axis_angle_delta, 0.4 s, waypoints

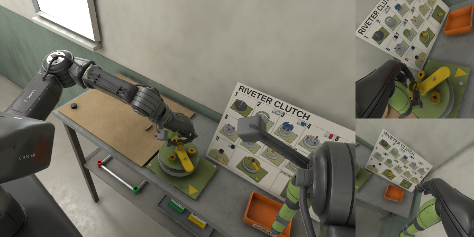R 358 -340 382, 0 0 -100, 100 0 0, 96, tips 15 -12 123, 21 106 124, 4 106 125, -13 107 122, -28 104 102. L 483 -4 122, 1 0 -100, -87 50 -1, 11, tips 17 -28 107, 18 -64 108, 6 -45 63, -10 -42 56, -22 -42 51. Base. Camera 79 -305 736, 56 44 -70, 67 -74 7

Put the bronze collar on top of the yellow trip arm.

right position: 0.0 0.0 0.0
left position: 0.0 0.0 -1.0; rotation: -0.32 -0.84 0.43 0.1; gripper: 0.0; thumb: 0.0 -0.9 -0.4; index: 0.2 1.0 -0.4; middle: 0.0 0.0 0.0; ring: 0.0 0.1 0.1; little: 0.0 0.0 0.0
base: 0.0 0.0 0.0
